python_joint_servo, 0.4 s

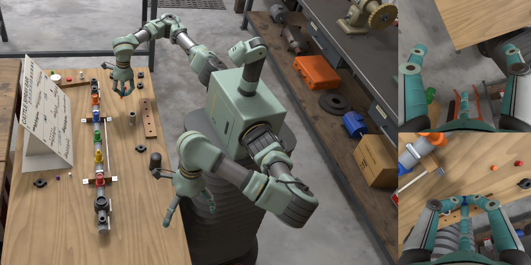R joints 110 86 -109 119 -124 110 -22, 348 -451 998, 0 0 -100, -94 -35 0, 7, tips 0 -12 146, 10 5 146, -10 6 146. L joints 143 58 -115 110 -103 126 -85, 380 326 1215, 0 0 -100, 0 -100 0, 142, tips 0 82 147, 71 -41 147, -71 -41 147. Torso joints 398. Base. Camera 709 892 2154, -36 -61 -70, -91 39 13
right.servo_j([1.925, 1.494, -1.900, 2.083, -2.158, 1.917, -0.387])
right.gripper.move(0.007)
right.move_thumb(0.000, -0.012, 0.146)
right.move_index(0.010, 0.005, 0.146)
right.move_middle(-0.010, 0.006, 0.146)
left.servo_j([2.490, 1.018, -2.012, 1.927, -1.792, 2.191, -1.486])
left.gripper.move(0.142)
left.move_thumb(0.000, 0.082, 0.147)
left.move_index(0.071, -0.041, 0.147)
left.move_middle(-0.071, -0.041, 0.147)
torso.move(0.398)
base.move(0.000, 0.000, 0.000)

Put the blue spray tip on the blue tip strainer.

right.servo_j([1.943, 1.180, -1.922, 1.864, -2.027, 1.847, -0.279])
right.gripper.move(0.000)
right.move_thumb(0.000, -0.004, 0.142)
right.move_index(0.000, 0.000, 0.141)
right.move_middle(0.000, 0.001, 0.141)
left.servo_j([2.489, 1.021, -2.011, 1.931, -1.792, 2.189, -1.482])
torso.move(0.399)
